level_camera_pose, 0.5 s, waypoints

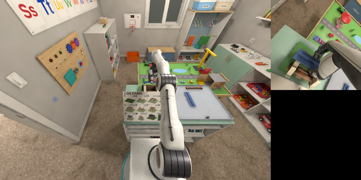R 175 685 744, -1 82 -58, 2 58 82, 51, tips 21 30 177, 33 102 178, 9 103 178, -15 61 79, -31 60 72. Base. Head 0 48. Camera 842, 0 74 67, 100 0 0
R544671436499582442502558582051t500500500i500500500m500500500r500500500l500500500 B500500500 E500500

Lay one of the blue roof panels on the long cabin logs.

R544676436499582442503558582036t502514498i499493499m500493498r500501500l501500500 E499500
